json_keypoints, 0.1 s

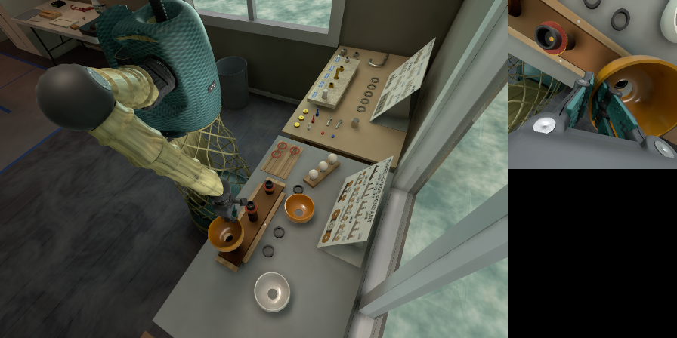R 463 -413 211, 0 3 -100, 18 -98 -3, 9. Base. Camera 829 -751 1144, -33 51 -80, 90 43 -10
{"arm": {"points": [463.4, -417.4, 331.0, 460.4, -399.0, 211.6, 465.8, -427.8, 210.6]}, "base": [0.0, 0.0, 0.000]}

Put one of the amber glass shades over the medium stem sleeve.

{"arm": {"points": [463.1, -414.6, 325.7, 461.6, -400.2, 206.1, 465.3, -420.2, 205.4]}}
